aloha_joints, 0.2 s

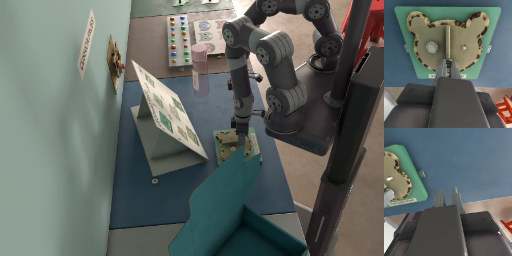R joints -27 26 46 94 0 14 -9, 357 -38 101, 0 0 -100, 58 -81 0, 20. L joints -19 26 54 114 0 -15 46, 248 126 59, 0 0 -100, 46 -89 0, 13. Torso joints 881. Base. Camera -261 1121 1229, 44 -57 -70, -83 -56 -6
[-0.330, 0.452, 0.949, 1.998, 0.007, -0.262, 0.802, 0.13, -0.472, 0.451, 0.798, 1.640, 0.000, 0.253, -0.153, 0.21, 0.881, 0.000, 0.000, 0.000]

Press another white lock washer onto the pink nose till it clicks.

[-0.326, 0.478, 0.959, 1.974, 0.005, -0.275, 0.801, 0.00, -0.472, 0.453, 0.797, 1.638, 0.001, 0.255, -0.154, 0.21, 0.880, 0.000, 0.000, 0.000]
